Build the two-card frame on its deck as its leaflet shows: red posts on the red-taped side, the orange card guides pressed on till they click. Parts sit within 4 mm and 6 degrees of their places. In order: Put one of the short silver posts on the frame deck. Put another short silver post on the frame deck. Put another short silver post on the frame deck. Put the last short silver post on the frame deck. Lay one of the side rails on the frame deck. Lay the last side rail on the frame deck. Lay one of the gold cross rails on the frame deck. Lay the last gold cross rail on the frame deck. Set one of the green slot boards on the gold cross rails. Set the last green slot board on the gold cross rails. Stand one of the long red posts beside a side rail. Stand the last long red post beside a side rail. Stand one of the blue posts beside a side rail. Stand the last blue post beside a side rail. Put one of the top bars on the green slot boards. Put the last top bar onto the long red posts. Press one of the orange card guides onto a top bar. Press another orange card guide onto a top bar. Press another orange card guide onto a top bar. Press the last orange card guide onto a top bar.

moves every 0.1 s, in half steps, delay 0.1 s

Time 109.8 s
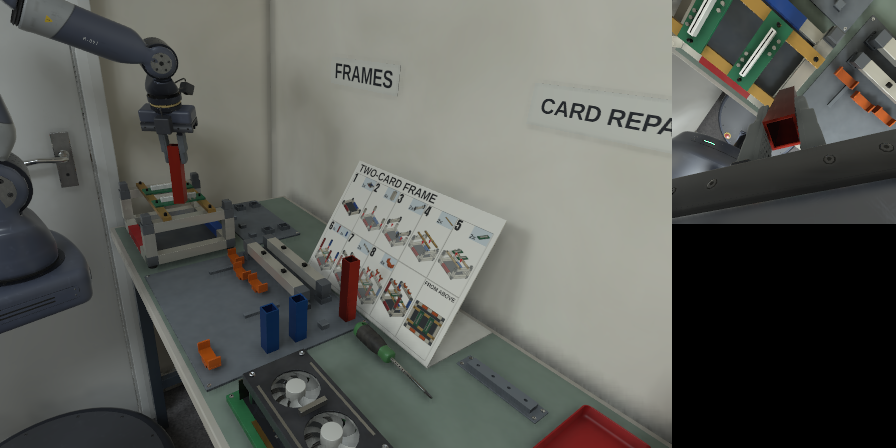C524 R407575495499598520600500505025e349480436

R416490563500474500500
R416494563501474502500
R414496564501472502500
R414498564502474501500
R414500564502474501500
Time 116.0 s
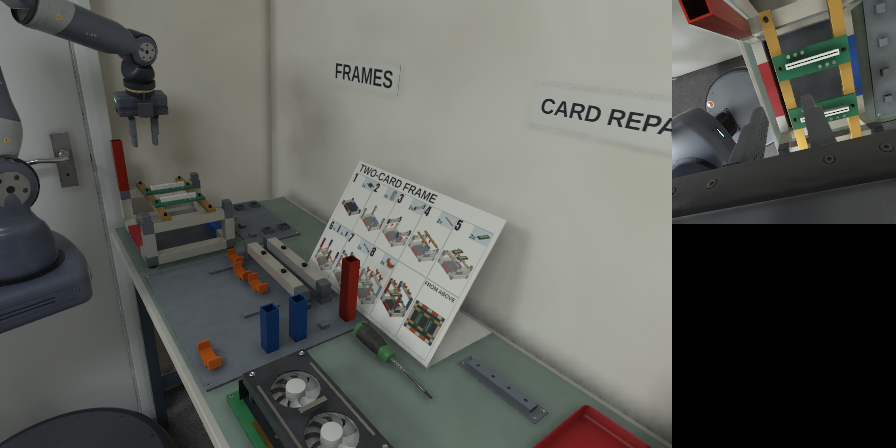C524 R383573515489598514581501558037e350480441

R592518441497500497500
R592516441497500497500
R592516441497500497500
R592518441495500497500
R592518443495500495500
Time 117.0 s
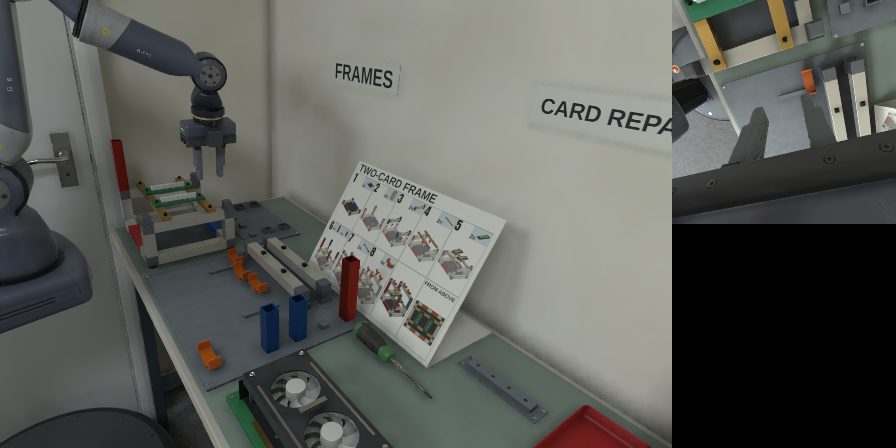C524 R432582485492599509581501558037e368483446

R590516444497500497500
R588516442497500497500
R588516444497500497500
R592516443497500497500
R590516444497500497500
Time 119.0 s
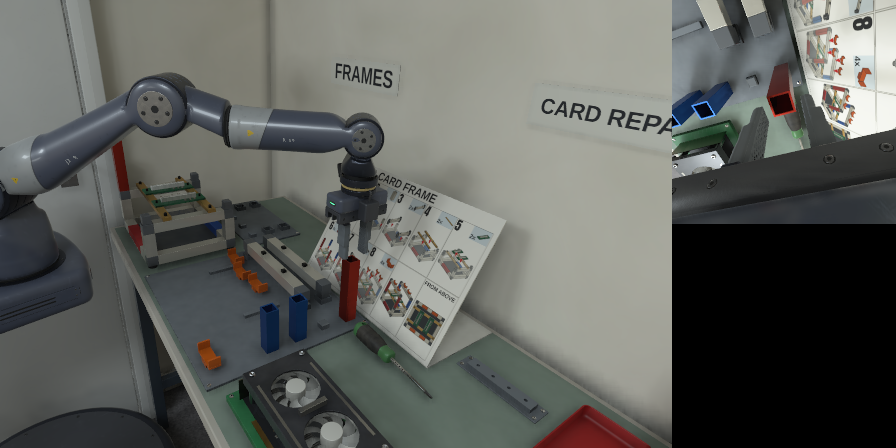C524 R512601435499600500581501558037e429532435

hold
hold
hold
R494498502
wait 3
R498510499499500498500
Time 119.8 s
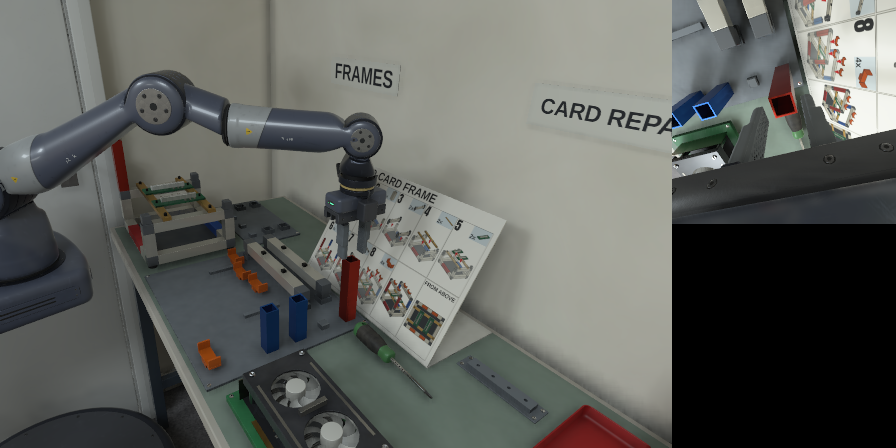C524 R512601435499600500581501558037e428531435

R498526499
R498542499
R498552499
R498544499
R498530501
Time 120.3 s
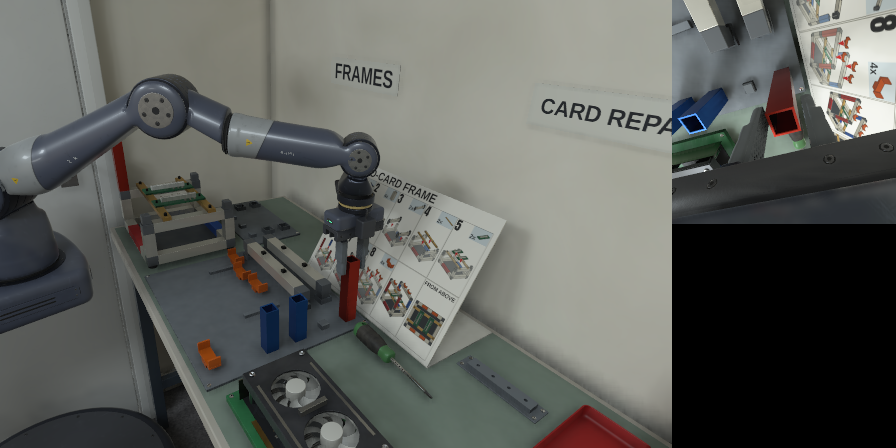C524 R512611435499600500581501558037e429533435

R498514501
hold
hold
R498498499500500500463
hold
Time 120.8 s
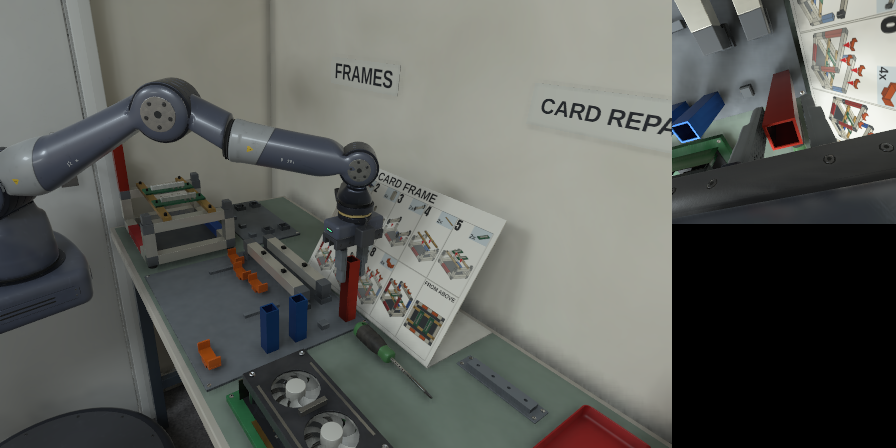C524 R512614435499600500581500558037e430534435

R498498501
hold
hold
hold
R498484499
R494466502
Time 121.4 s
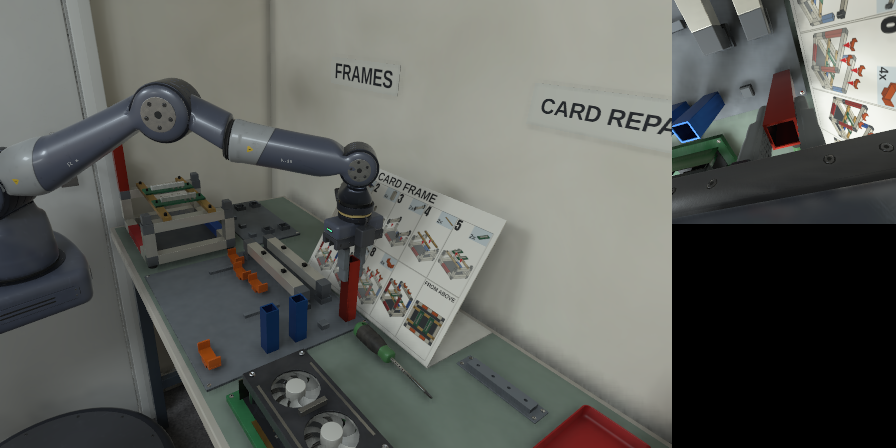C524 R512614435499600500581501558025e430534435

R483446505
R466432512
R441432521
R419438531
R406454535
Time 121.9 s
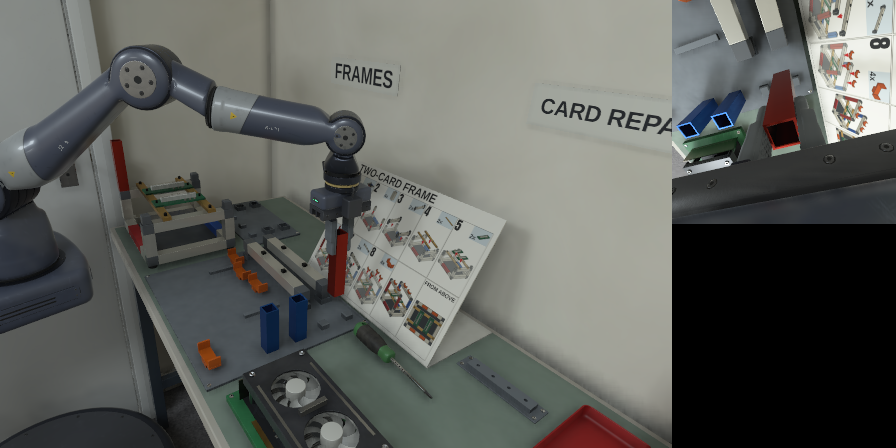C524 R503599438500600500581500558025e423521436

R400468536
R398476537
R396476537
R397476539
R399476539
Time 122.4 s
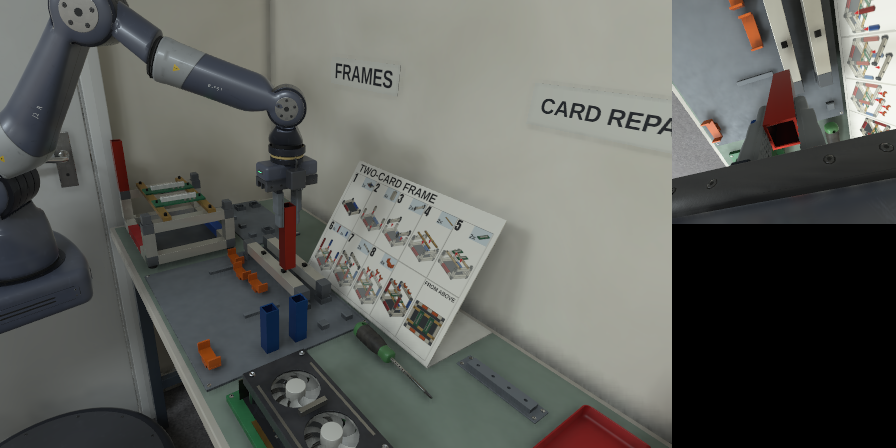C524 R476591448500600500581500558025e401499440

R398478537
R400478536
R398478537
R401478538
R399476539
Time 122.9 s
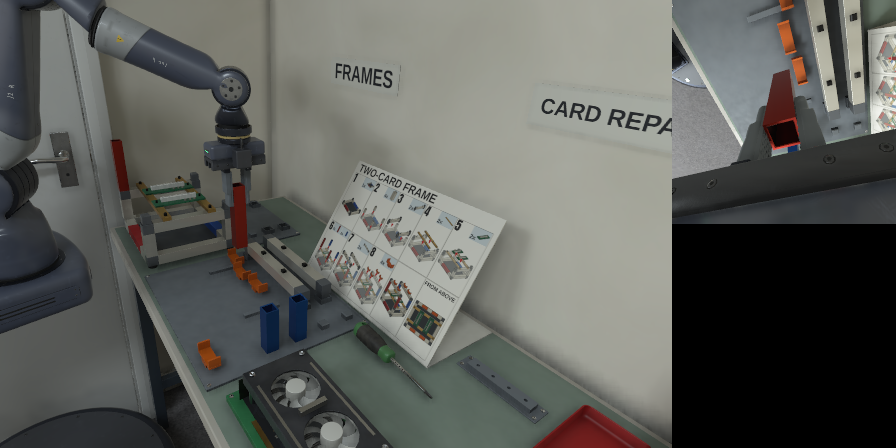C524 R449585458500600500581500558025e379486442

R399476539
R400478536
R400478536
R403478538
R401478538
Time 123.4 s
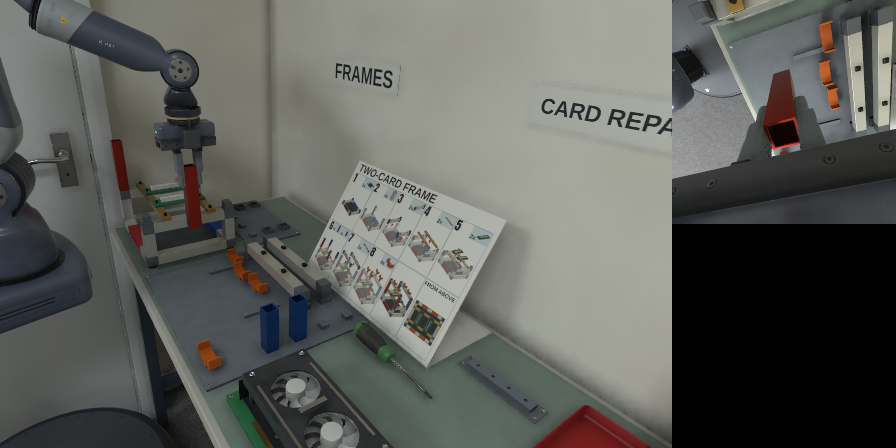C524 R422579468500600500581500558025e356481438

R399478539
R403480538
R412488535
R429500528
R455510519
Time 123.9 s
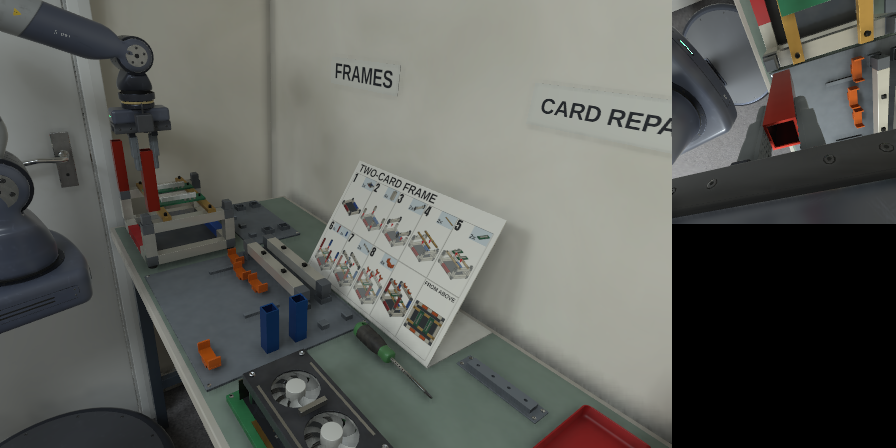C524 R396575478500600499581500558025e339480428

R478514510
R491510505
hold
hold
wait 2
R502500499
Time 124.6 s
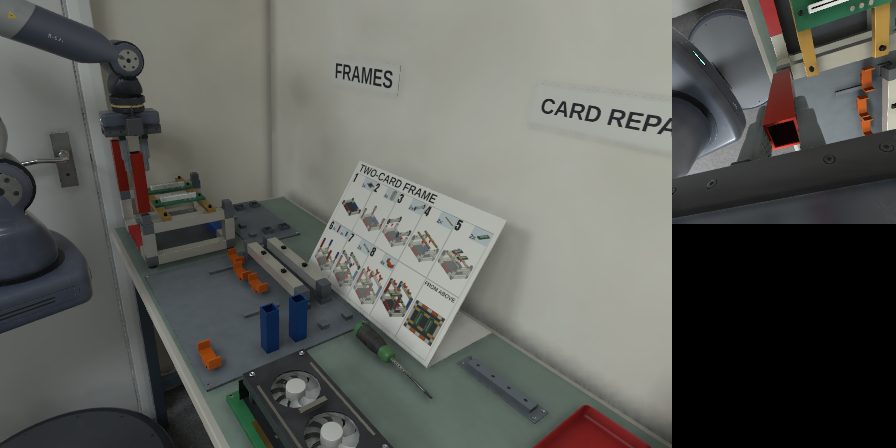C524 R391578480500600500581501558025e339481426

R504502499
hold
R502500499
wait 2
R502500499
R502506499
R502510499
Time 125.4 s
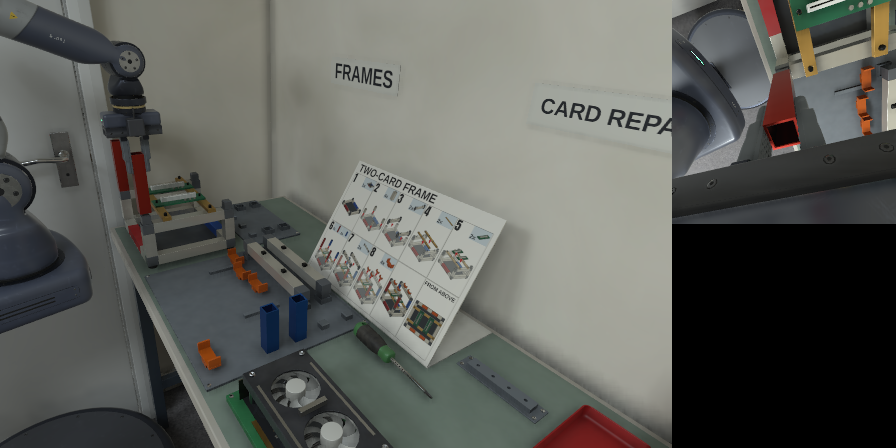C524 R392578480500600500581500558025e339481427

R501510498
R501510498
R502512499
R500510500
R500510500
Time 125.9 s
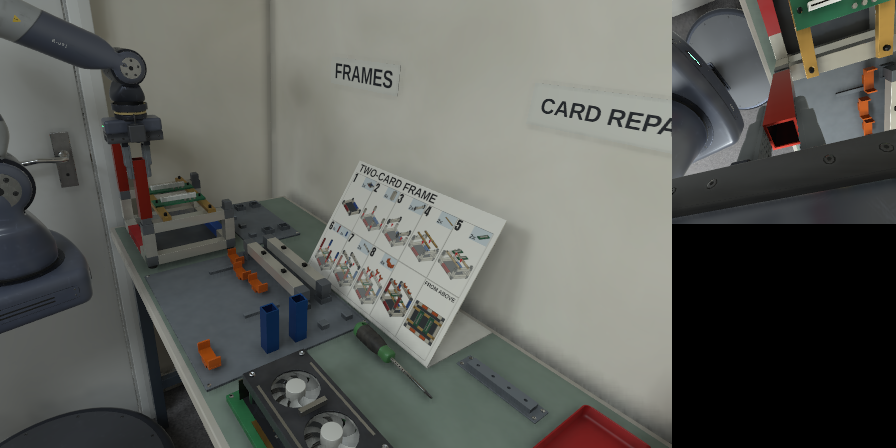C524 R392582480499600499581501558025e340480428

R500510500
R502512499
R502512499
R502510499
R500508500
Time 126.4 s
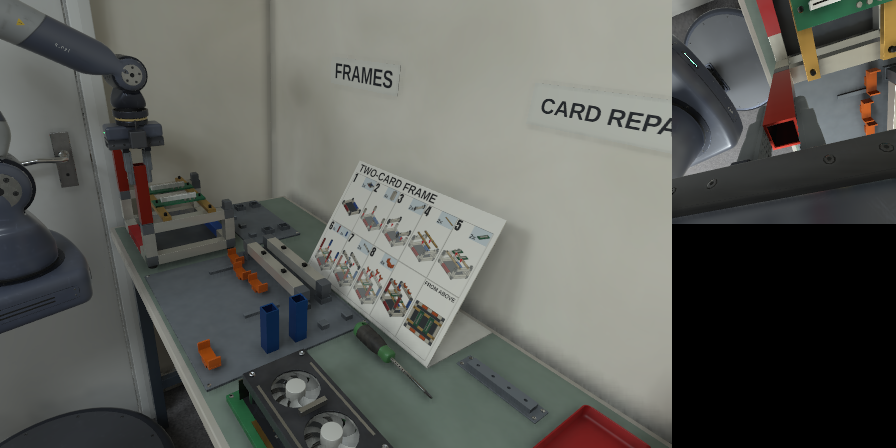C524 R392585480499600499581501558025e342480430

hold
hold
R500502500500500500512
R500500500
hold
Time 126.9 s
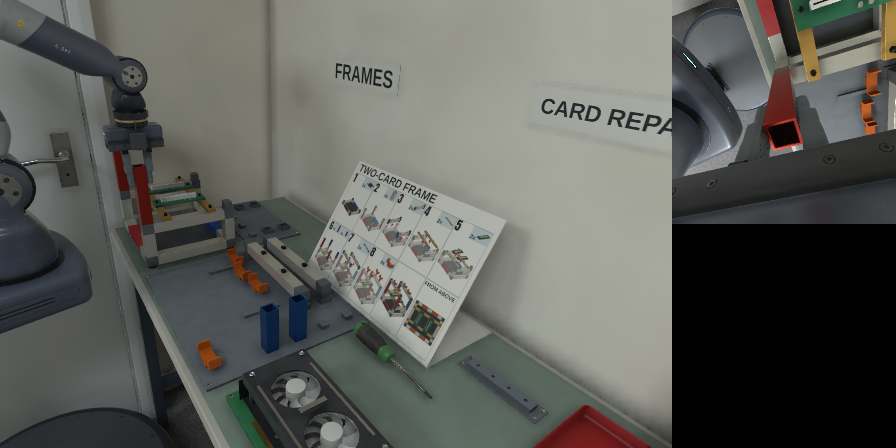C524 R392585480500600499581501558033e342480430

hold
hold
R501486498
R501468498
R501446498
R507434496
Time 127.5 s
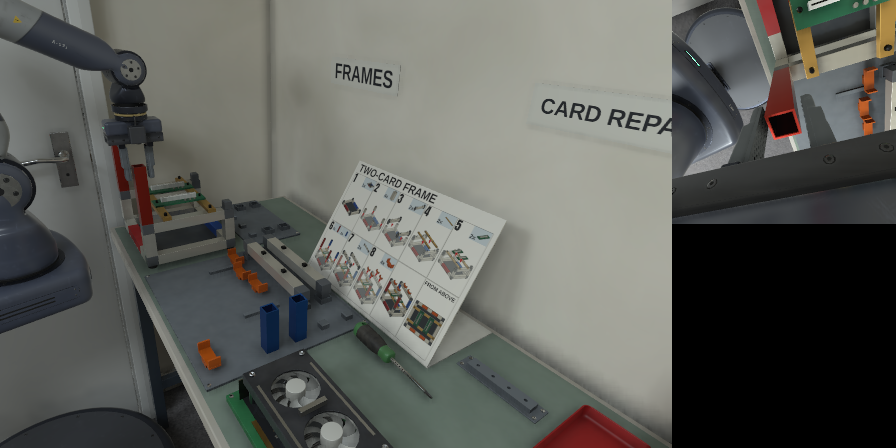C524 R392581480500600499581501558037e341480428

R525444485
R544464471
R563492458
R581514446
R588530442
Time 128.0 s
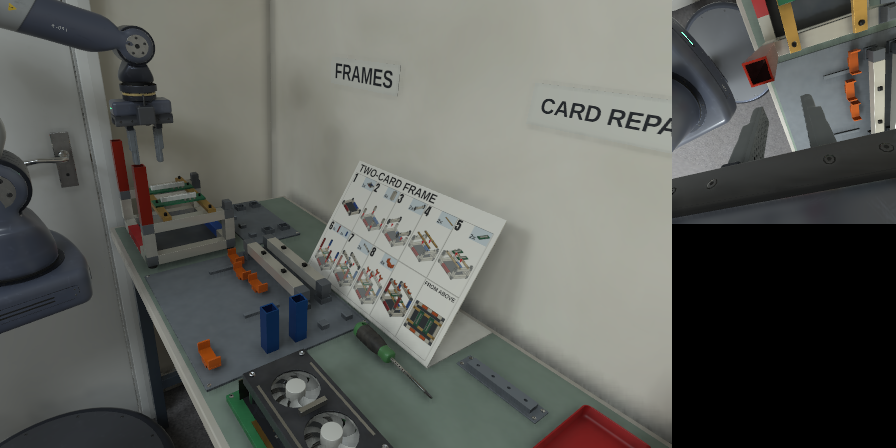C524 R403571473499600500581501558037e338481428

R586536445
R586540445
R586540443
R588540442
R584538443
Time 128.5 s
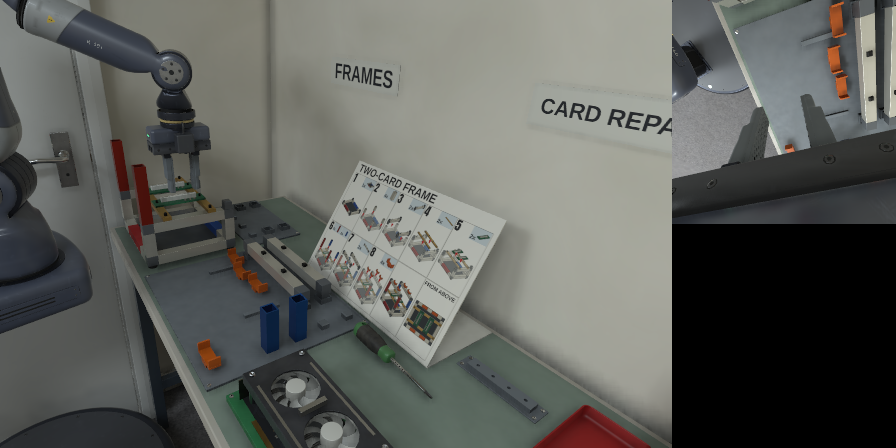C524 R426581458499600500581501558037e354480437

R584540443
R586540443
R584538445
R584538445
R586540445
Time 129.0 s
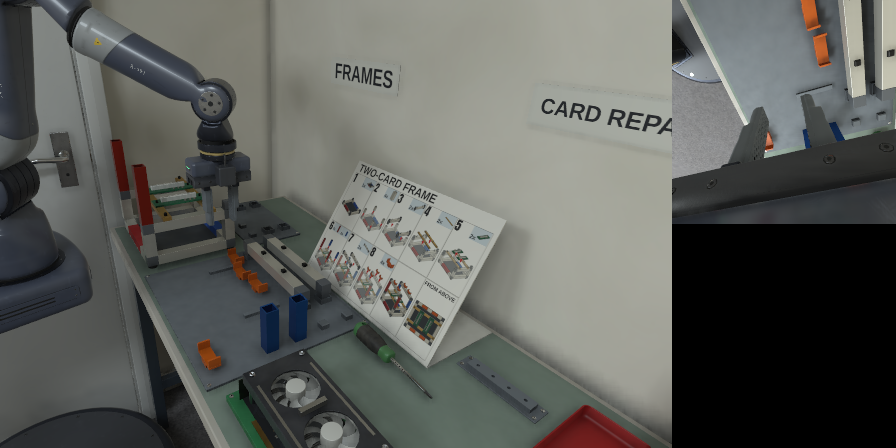C524 R449591442499600500581501558037e376485437

R584540445
R584538443
R582538444
R584538443
R582538446
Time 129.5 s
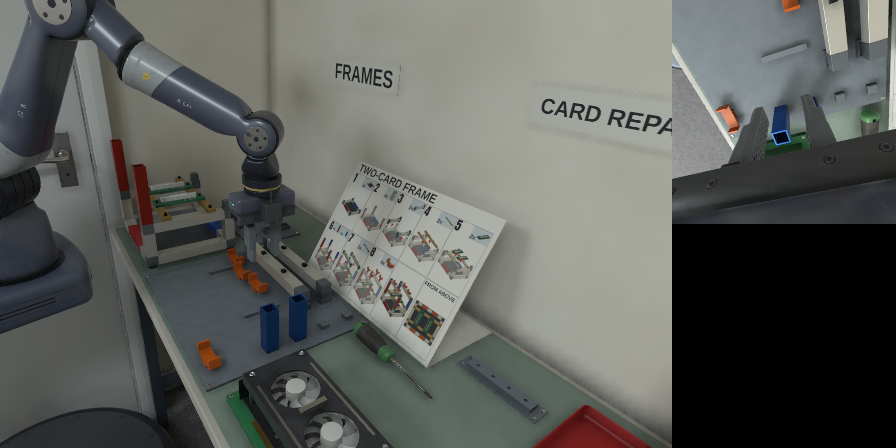C524 R472602427499600500581501558037e399496432

R573538455
R558538463
R535530478
R515524487
R503512497
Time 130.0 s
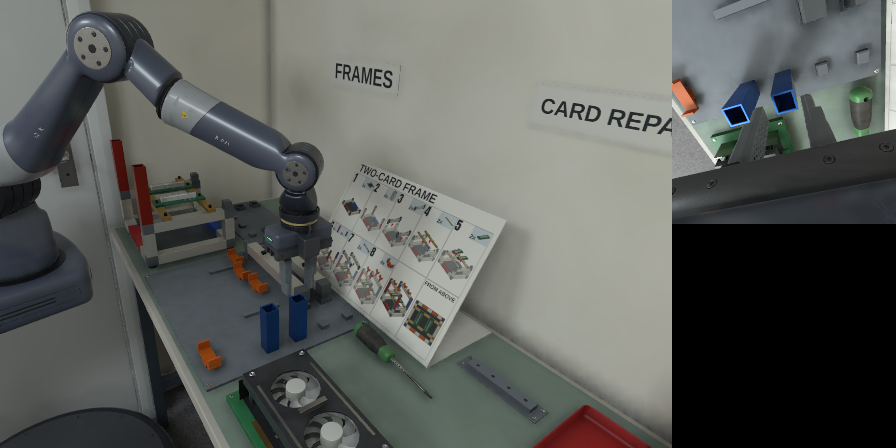C524 R487611418499600500581501558037e414510426

hold
hold
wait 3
R496496501
hold
hold
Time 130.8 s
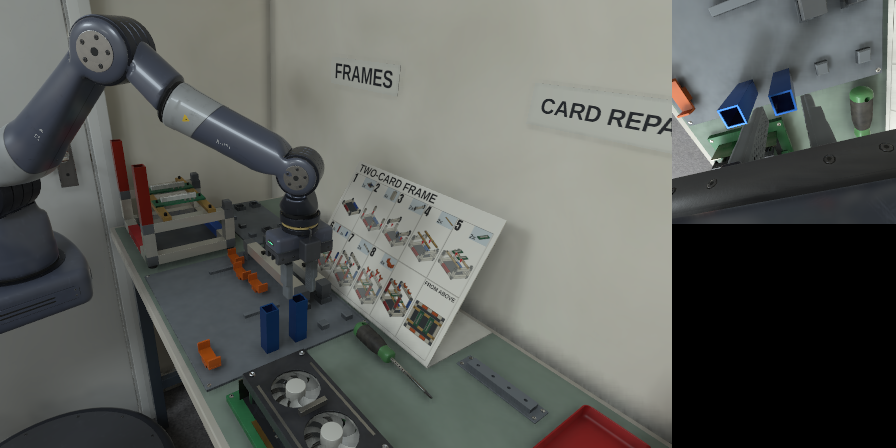C524 R487613417499600500581501558037e415511426

hold
R498508501
R498518501
R498530501
R498538501
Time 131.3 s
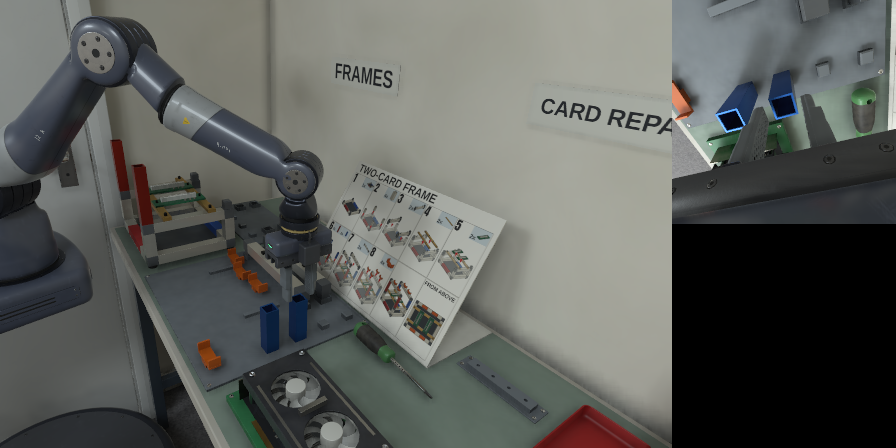C524 R487615417499600500581500558037e415512426

R498542501
R498542501
R498530501500498500500
R498520501
hold
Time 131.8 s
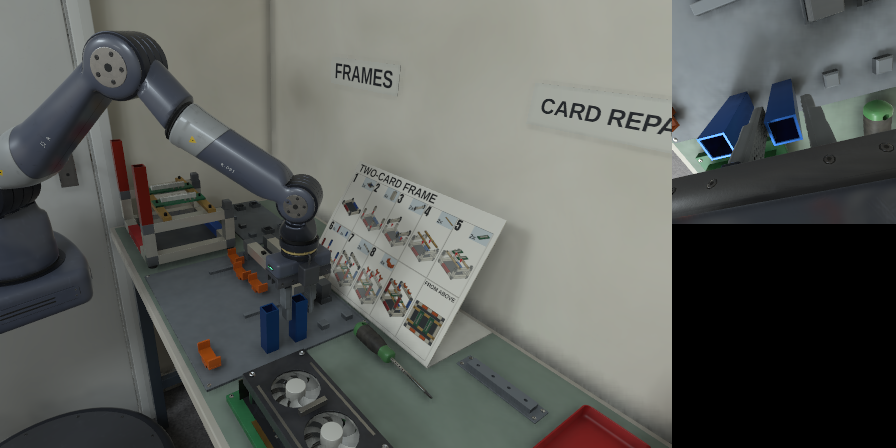C524 R487625417499600500581501559037e419517426

hold
R498498499500500500463
hold
hold
hold
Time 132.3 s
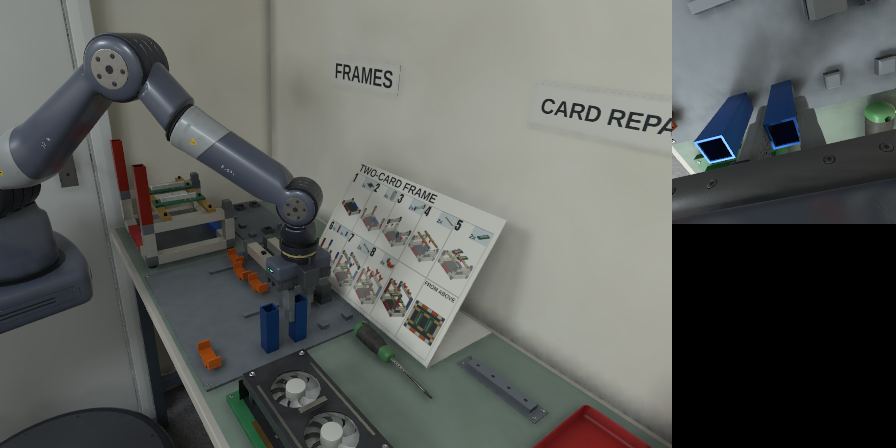C524 R487626417499600500581501559025e419517426

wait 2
R498486501
R497470503
R491454513
R483446528
R466450551
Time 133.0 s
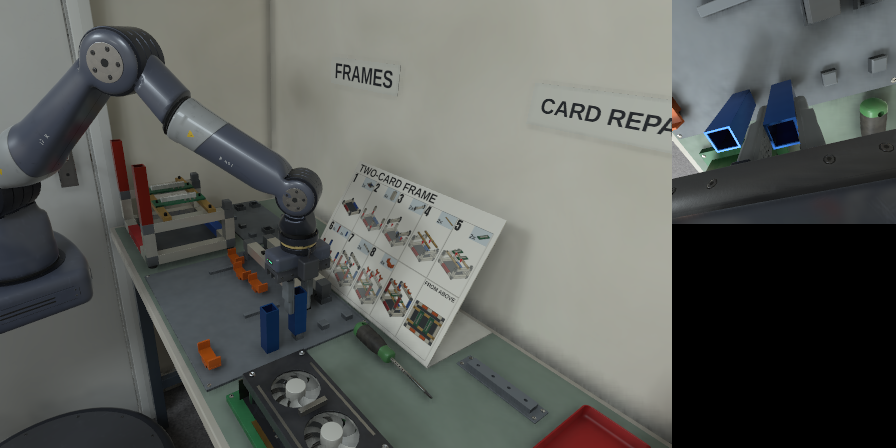C524 R486621418499600500581501559025e417514426

R452460572
R445466584
R443468586
R444468588
R445468586
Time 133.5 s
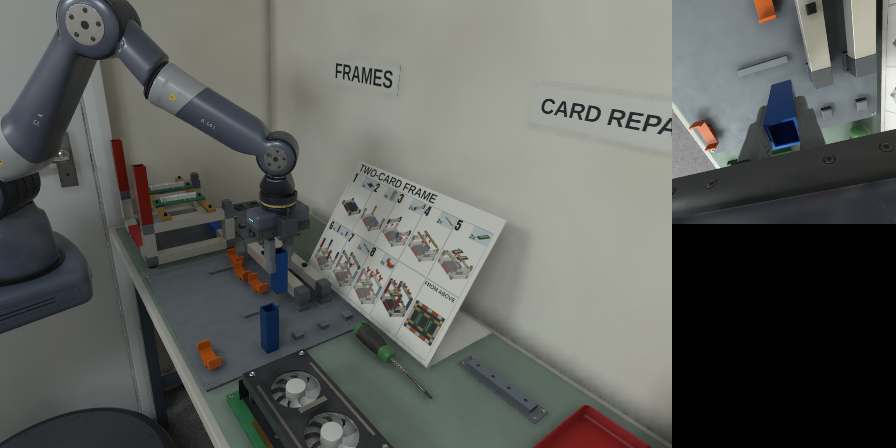C524 R474610437499600500581501559025e406502436

R444466588
R443468586
R445468586
R444468588
R444468588
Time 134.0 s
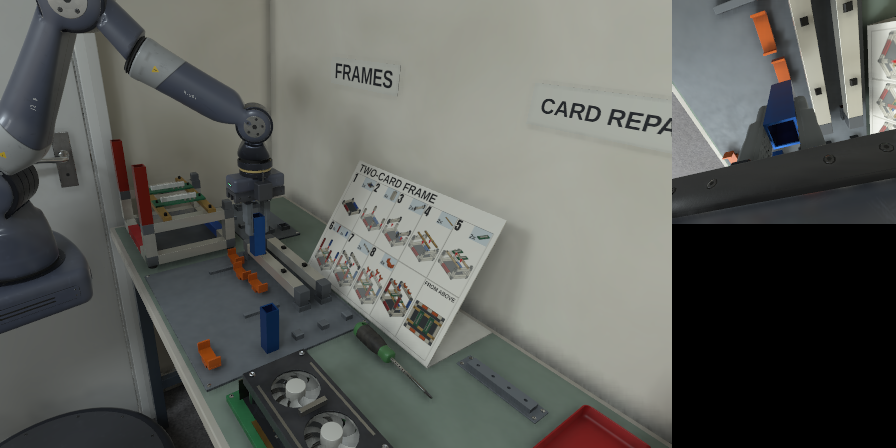C524 R460601460499600500581501559025e393493445

R445468586501502502500
R445466586
R445468584
R445468584
R445470586
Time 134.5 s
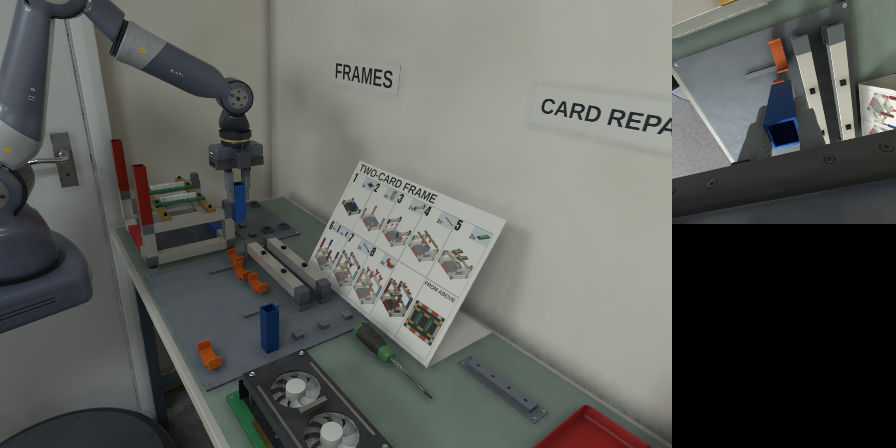C524 R445593484499600499581502558025e381489452

R445476586
R444482588
R442490589
R442496589
R444498590
